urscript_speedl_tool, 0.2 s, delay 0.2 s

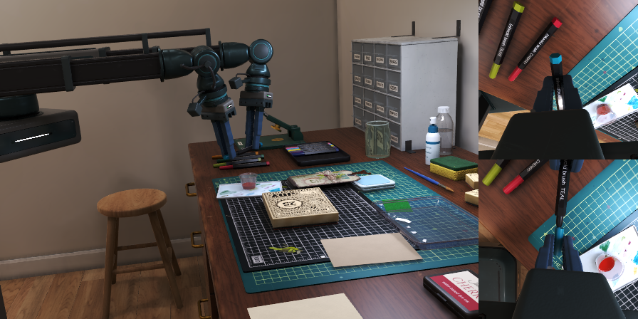R -50 308 1272, 15 97 18, 78 -1 -62, 11. L 11 308 1349, -15 97 -19, 78 0 -63, 12. Camera 381, -2 25 97, 100 7 0

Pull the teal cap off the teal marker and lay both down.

speedl(in_tool([-0.080, -0.001, -0.019, 0.00, 0.00, 0.00]), a=5) # right
rq_move(255) # right
speedl(in_tool([0.000, 0.000, 0.000, 0.00, 0.00, 0.00]), a=5) # left
rq_move(255) # left
